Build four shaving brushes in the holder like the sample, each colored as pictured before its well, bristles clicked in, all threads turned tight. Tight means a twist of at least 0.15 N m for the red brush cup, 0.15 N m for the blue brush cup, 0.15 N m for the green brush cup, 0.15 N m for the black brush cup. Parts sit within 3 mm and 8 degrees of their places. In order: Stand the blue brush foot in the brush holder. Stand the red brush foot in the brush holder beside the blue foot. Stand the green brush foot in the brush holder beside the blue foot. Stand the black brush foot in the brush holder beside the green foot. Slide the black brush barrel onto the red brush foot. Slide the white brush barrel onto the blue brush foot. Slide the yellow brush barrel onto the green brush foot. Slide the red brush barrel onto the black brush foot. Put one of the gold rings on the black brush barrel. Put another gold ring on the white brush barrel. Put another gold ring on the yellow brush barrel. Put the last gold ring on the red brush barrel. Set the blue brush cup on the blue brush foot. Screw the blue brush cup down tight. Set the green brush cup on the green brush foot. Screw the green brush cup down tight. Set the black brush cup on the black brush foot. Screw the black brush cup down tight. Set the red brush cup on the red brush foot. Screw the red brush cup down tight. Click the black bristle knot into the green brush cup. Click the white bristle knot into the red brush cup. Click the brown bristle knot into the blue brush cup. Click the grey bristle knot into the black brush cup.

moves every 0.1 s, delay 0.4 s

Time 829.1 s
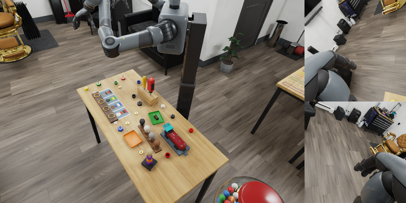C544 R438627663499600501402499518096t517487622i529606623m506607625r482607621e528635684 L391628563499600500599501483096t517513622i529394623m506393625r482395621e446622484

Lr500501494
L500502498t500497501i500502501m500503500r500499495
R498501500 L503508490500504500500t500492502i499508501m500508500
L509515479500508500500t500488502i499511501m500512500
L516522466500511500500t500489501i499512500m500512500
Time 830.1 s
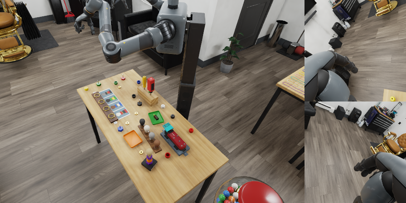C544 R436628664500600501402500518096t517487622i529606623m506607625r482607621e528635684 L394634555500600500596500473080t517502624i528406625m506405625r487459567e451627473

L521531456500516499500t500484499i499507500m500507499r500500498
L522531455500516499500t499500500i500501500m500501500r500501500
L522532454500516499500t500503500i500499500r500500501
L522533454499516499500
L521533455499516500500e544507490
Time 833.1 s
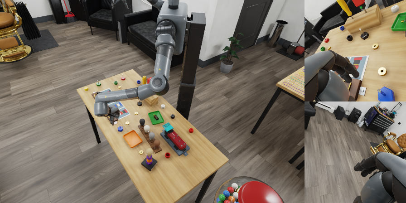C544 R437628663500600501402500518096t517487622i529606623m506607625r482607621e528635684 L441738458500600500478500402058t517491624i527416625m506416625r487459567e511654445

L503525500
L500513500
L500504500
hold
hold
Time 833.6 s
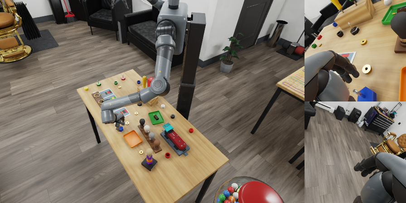C544 R437628663500600501402500518096t517487622i529606623m506607625r482607621e528635684 L448754458500600500480500402058t517491624i527416625m506416625r487459567e512660449

L500500500
L500502500
L499504501
L500505501
L500505500
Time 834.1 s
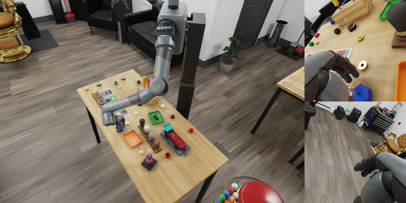C544 R437628663500600501402500518096t517487622i529606623m506607625r482607621e528635684 L448758458500600500480500402058t517491624i527416625m506416625r487459567e511662450

L500504499
L500504499
L501505500
L500500500
hold
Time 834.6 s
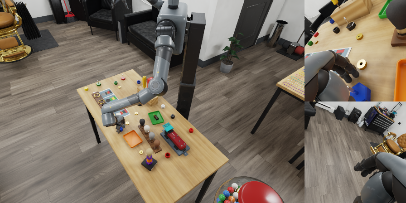C544 R437628663500600501402500518096t517487622i529606623m506607625r482607621e528635684 L448760458500600500480500402058t517491624i527416625m506416625r487459567e510663452

hold
hold
hold
hold
L502498497500499500500t500495500i500505500m500505500
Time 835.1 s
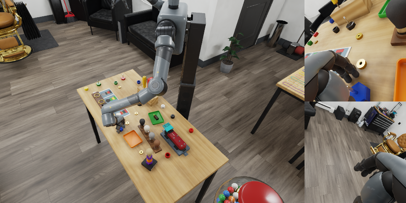C544 R437628663500600501402500518096t517487622i529606623m506607625r482607621e528635684 L448760458500600500480500402058t517491624i527416625m506416625r487459567e509663452

L503496495
L502497496t500495500i500505500m500505500
Lt500496500i500505500m500505500
L500500500500501500500t500496500i500505500m500505500
Lt500496500i500505500m500505500
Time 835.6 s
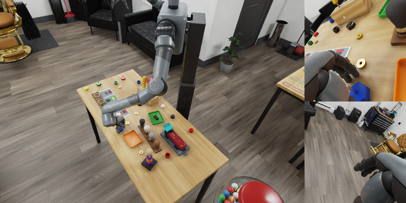C544 R437628663500600501402500518096t517487622i529606623m506607625r482607621e528635684 L448760458500600500480500402058t517491624i527417625m506416625r487459567e510663451

Lt500496500i500505500m500505500
Lt500496500i499505500m500505500
Lt500496500i499505500m500505500
Lt500496500i499506500m500505500
Lt500499500i500501500m500501500
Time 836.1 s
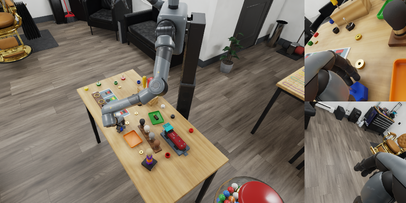C544 R437628663500600501402500518096t517487622i529606623m506607625r482607621e528635684 L448759456500600500480500402042t517484624i526425625m506425625r487459567e510662451

Lt500493499i500503499m500502499r500500498
L500500500500501500500t501486497i500505498m500504498r500500497
Lt501483496i499507498m500507497
Lr500500497
L500498501t501484497i499509498m500508498r500500497
L496488505500498500500r500500497
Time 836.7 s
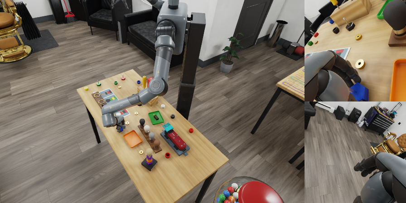C544 R437628663500600501402500518096t517487622i529606623m506607625r482607621e528635684 L448759456500600500480500402034t517481624i526431625m506431625r487459567e510662451

L491477510500497500500r500500497
L481472522500496500500
L472472534500494500500r500500497
L466472541500492500500
L465474543500492500500
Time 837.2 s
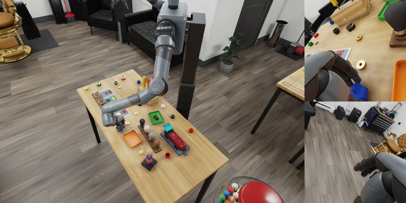C544 R437628663500600501402500518096t517487622i529606623m506607625r482607621e528635684 L448757457500600500480500402031t517478624i526431625m506431625r487459562e511662450

L465475542501493500500r500499498
L467476539501493500500
L475481531500494500500
L482486523500496500500r500498499
L491493512
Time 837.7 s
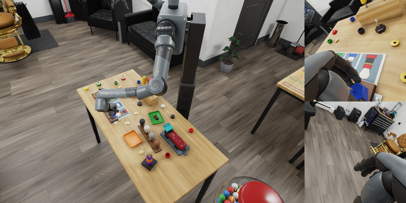C544 R437628663500600501402500518096t517487622i529606623m506607625r482607621e528635684 L433742475500600499491499400031t517479624i526431625m506431625r487459558e508661450

L497497504
hold
L500500499
hold
B494500500
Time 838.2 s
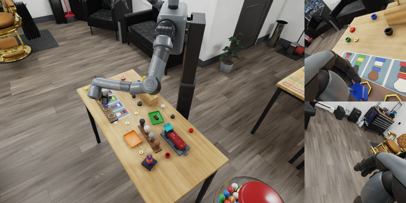C544 R437628663500600501402500518096t517487622i529606623m506607625r482607621e528635684 L421733489500600500500500400031t517479624i526431625m506431625r486457556e501663453

B484500500
B473500500
B463500500
B454500500
B446500500
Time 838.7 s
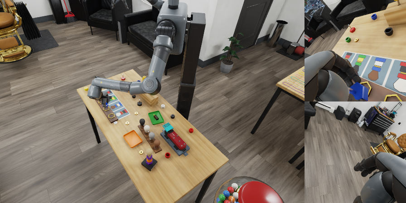C544 R437628663500600501402500518096t517487622i529606623m506607625r482607621e529635684 L421734489501600500500500400031t517479624i526431625m506431625r486457556e502663453

B440500500
B436500500
B433500500
B434500500
B436500500
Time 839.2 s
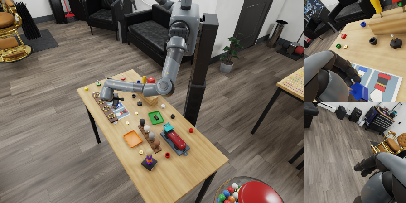C544 R458628659500600501402500517096t517487622i529606623m506607625r482607621e550635681 L442734486500600500500500400031t517479624i526431625m506431625r486457556e523663450

B439500500
B445500500
B452500500
B461500500
B471500500
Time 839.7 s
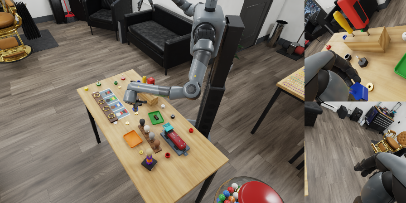C544 R494628653500600501402499517096t517487622i529606623m506607625r482607621e585635675 L478733479500600500500500400031t517479624i526431625m506431625r486457556e558663443

B481500500
hold
B506500500
B520500500
B533500501
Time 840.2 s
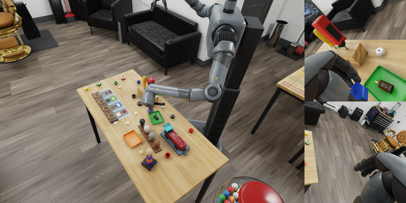C544 R518627649499600501402499517096t517487622i529606623m506607625r482607621e608635670 L502733475500600500500500400031t517479624i526431625m506431625r486457556e582663439

Lt502484496m500508497 B544500501
B553500502
B559500501
B563500501
B562500501
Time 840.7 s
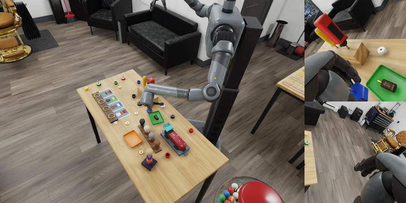C544 R513627650499600501402499517096t517487622i529606623m506607625r482607621e603635671 L497733476500600500500500400031t517479624i526431625m506431625r486457556e576663440

B558501501
B551501501
B543500500
B531500498
B518500499
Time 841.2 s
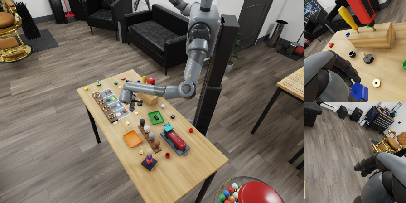C544 R480628655500600501401500517096t517487622i529606623m506607625r482607621e571635677 L464734481500600500501500400031t517479623i526431625m506431624r486457556e545663446

B509500500
B514500500
B526500500
B535500500
B533500500
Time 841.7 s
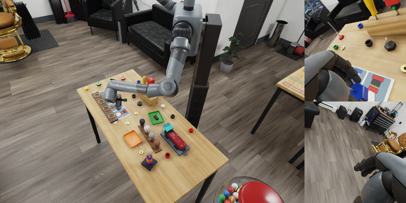C544 R458628658500600501401500517096t517487622i529606623m506607625r482607621e551635680 L444734485501600500501500400031t517479623i526431625m506431624r486457556e525663449

B521500500
hold
hold
hold
hold
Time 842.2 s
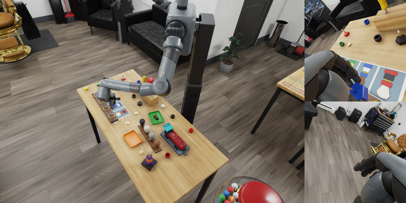C544 R449627660499600501401499517096t517487622i529606623m506607625r482607621e538635682 L434733486500600500501500400031t517479623i526431625m506431624r486457556e512663451

hold
hold
hold
L498501501500500500500
hold
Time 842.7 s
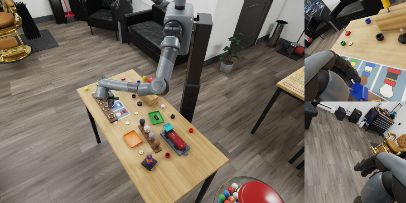C544 R448626660499600501401499517096t517487622i529606623m506607625r482607621e537635683 L432732487499600500501500400031t517479623i526431625m506431624r486457556e511663451

hold
L497503506500504501500
L485513517500511500500
R494503501 L476522529500519500500
L472527537500525500500
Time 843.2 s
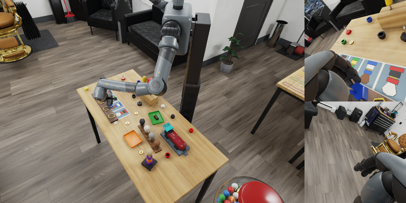C544 R444628661500600501401500517096t517487622i529606623m506607625r482607621e536635683 L429734487500600500501500400031t517479623i526431625m506431624r486457556e511663451

L476527534500525501500
L485525522499520501500
L494519510499512500500
L498508503
hold
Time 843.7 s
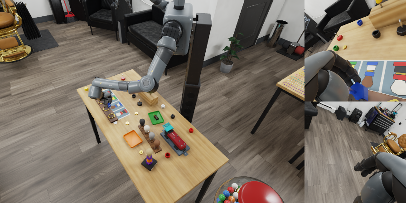C544 R444628661500600501401500517096t517487622i529606623m506607625r482607621e536635683 L421742498500600501475501403031t517479623i526431625m506431624r486457556e494666463

L500500499500500501500
hold
hold
L500500499499499500500
L500502497497499501500
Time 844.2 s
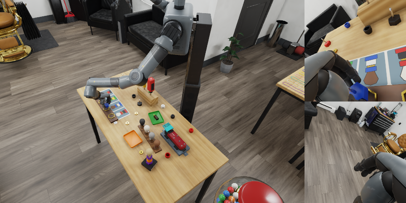C544 R445628661500600501401500517096t517487622i529606623m506607625r482607621e536635683 L417750504500600500457500410031t517479623i526431625m506431624r486457556e482665475

L499504497496499501500
L499505498496499501500
L499505499496500502500
L500505499495500503500
L500504500495499503500
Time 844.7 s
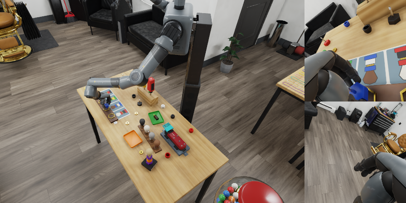C544 R445628661500600501401500517096t517487622i529606623m506607625r482607621e536635683 L417750504499600499457499410031t517479623i526431625m506431624r486457556e483665474

L500505499
L501505500499500500500
L501503502
L501501502501500500500
L501501501503500499500
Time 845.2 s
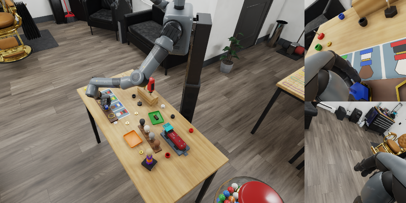C544 R445628661500600501401500517096t517487622i529606623m506607625r482607621e536635683 L416753503495599490458488410031t517479623i526431625m506431624r486457556e484666474

L500501500505500497500
L499501498507500496500
L499502498508500497500
L499503498
L500504499501500499500
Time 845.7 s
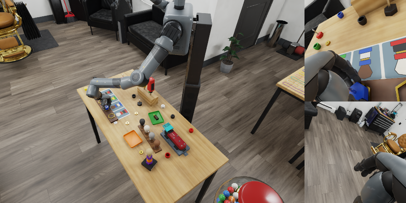C544 R445628661500600501401500517096t517487622i529606623m506607625r482607621e536635683 L417755503495599491458490410031t517479623i526431625m506431624r486457556e484666475

hold
hold
hold
hold
Rr500497501
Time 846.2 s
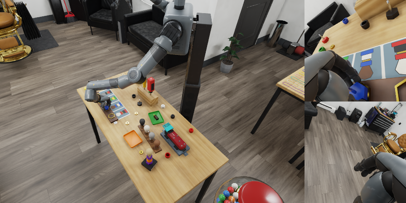C544 R445628661500600501401500517096t517487622i529606623m506607625r482607621e536635683 L417755503500600500458500409031t517479623i525431625m506432624r486457556e479665480

Rr502477499
Rr505443481
Rr504440456
Rr502461451
hold
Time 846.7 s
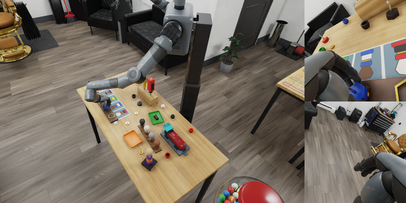C544 R445628661500600501401500517096t517487622i529606623m506607625r482605622e536635683 L417755503500600500458500409031t517479623i525432624m506432624r486457556e479665480

hold
Rr500500494
L500500500500500500500
hold
hold
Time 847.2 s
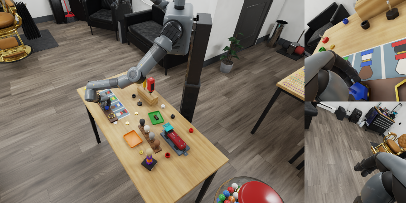C544 R445628661500600501401500517096t517487622i529606623m506607625r487540573e536635683 L417755503500600500458500409031t517479623i525432624m506432624r486457556e479665480

hold
L500500500
hold
hold
hold
R499512493499495500500t500502501i500499501m500498500 L500501500t500486498i500507499m500506499
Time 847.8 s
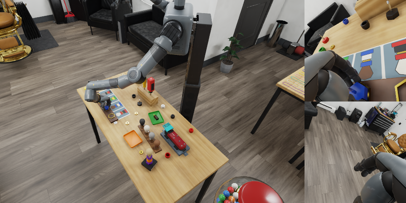C544 R445628661500600501401500517096t517487622i529606623m506607625r487540567e536635683 L417755503500600501458501409031t517479623i525431624m506432624r486457556e479665480

R498526485499489500500t500507502i499493501m500493500 L500502499499499500500t500494499i500503499m500502499
R497539477500484500500t500511502i499489501m500488500 Lt500501500i500499500m500499500
R496546472500480500500t500510501i499486501m500488500
R496550469499478500500t500512500i499488500m500488500 Lt500501500i500498500m500498500
R496551468499478500500t500510500i499490500m500488500 L500500499t500502500i500498500m500497501
R495552468500478501500t500509500i500496500m500495500 L500488499t500504500i500495500m500494501
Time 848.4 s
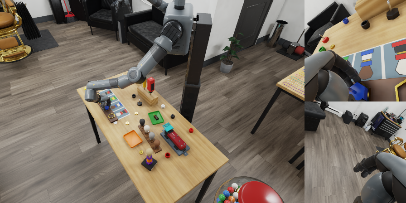C544 R444635656500600500400500506094t517491623i529601625m506602625r487540567e537638682 L417755503500600500459500409032t517480624i526431625m506431624r486457556e479665480

R495552468500478501500t500505500i500497500m500495500 L500472499t500509500i501489500m500486501r500501505
R497551468499478500500t500500499i500499500m500499500 L501459497500493500500i501488500r500503506
R497551468499478500500t500508500i500495500m500494500r500500498 L503452493500485500500r500501506
R497551469500478501500t500501500i500499500m500499500r500500499 L505450488500477500500r500501505
R496551469500478501500 L506451484501472500500r500501505
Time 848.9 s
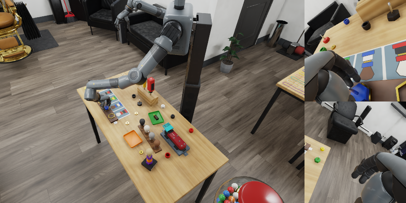C544 R441663640500600500406500466062t517507624i527586625m506586625r487540567e542650677 L416752503500600500459500409040t517483624i526427625m506426624r486457556e480665478

R496551469499478500500r500500501 L507452482501470500500
R496551469499478500500 L507453482501469499500
R496551471500478501500 L506453482501469499500
R496552472500478501500 L506453481501470500500
R496554473500478501500 L506454481500470500500
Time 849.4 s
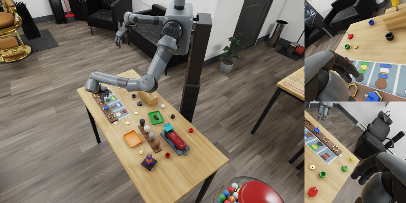C544 R440688624500600500426500433056t517511624i527583625m506583625r487540566e539657672 L418729498499600499489499401058t517490624i527416625m506416624r487459565e497663459

R497554475500478501500 L506457483500472500500
R497554479500479501500 L505466486501478500500
R497554483500479500500 L504475490501484500500
R498545490500483500500 L501487495500491500500
R499535495500487501500
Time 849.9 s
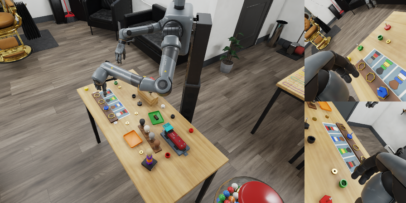C544 R437720607500600500464500407058t517509624i527584625m506584625r487540567e527664663 L422701487500600499548499412058t517491624i527416625m506416624r487460566e516658446

R500519499500493501500
hold
hold
hold
R500507502500503500500
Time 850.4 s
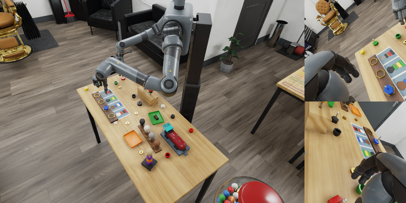C544 R436744600500600500495500400058t517509624i527584625m506584625r487540567e514669651 L423692484499600500565500424058t517491624i527416625m506416624r487460566e523655443

R500514503501506500500
R501522504501508500500
R501527504500507501500
R502525503
R501517501
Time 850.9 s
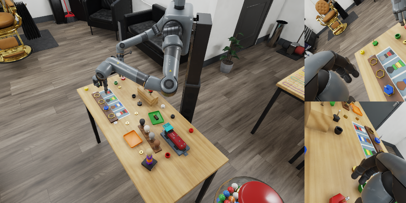C544 R436746601500600500492500400058t517509624i527584625m506584625r487540567e514669650 L424692484499600500565500424058t517491624i527416625m506416624r487460566e523655443

R500509500
hold
hold
R500499500
hold
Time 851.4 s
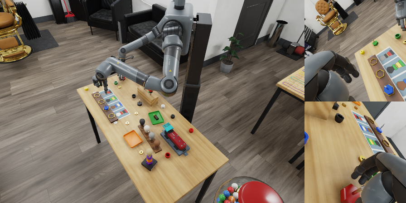C544 R437757602500600500485500401058t517509624i527584625m506584625r487540567e515672647 L424692484499600500565500424058t517491624i527416625m506416624r487460566e523655443

R500501500
R500503499500500499500
R500505499
R500505500
R500505501
R500504500
R500500500
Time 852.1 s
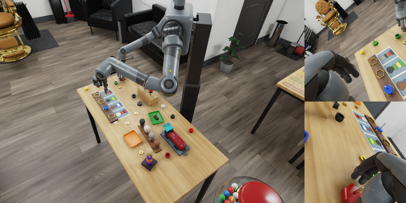C544 R437759601500600500485500401058t517509624i527584625m506584625r487540567e514672646 L424692484499600500565500424058t517491624i527416625m506416624r487460566e523655443

hold
hold
hold
hold
hold
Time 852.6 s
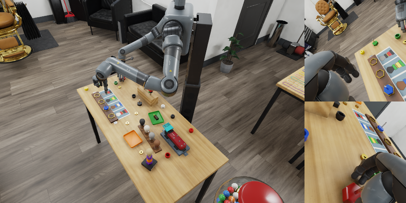C544 R437760601500600500485500401058t517509624i527584625m506584625r487540567e514672645 L424692484499600500565500424058t517491624i527416625m506416624r487460566e523655443

R501498500500499500500t500504500i500496500m500496500
R502496501500498500500t500505500i500495500m500495500
R501497501t500505500m500495500
Rt500504500i500495500m500495500
Rt500504500i500495500m500495500
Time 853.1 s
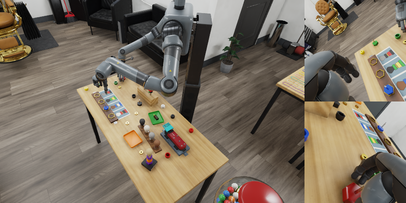C544 R437760601500600500485500401058t517509624i527584625m506584625r487540567e514672645 L424692484499600500565500424058t517491624i527416625m506416624r487460566e523655443

R500500500500501500500t500504500i500495500m500495500
Rt500504500i499495500m500495500
Rt500504500i499494500m500495500
Rt499504500i499494500m500495500
Rt499504500i499494500m500495500
